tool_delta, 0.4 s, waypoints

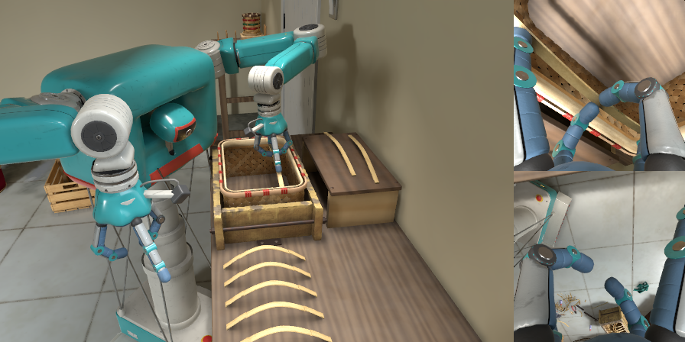R -207 399 462, -1 100 1, -72 0 -69, 21, tips 0 -17 111, 94 0 111, 0 17 111, -94 0 111. L 33 481 935, 9 100 1, -99 9 -10, 6, tips 0 9 111, 83 0 118, 0 -10 112, -85 0 118. Base. Camera 628, -2 49 87, 100 3 0

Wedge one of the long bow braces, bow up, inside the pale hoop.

R501500500500500500501t500499501i503500497m500500501r497500497 L499500503500501500494t500496497i498500501m500506496r497500498 B500500500
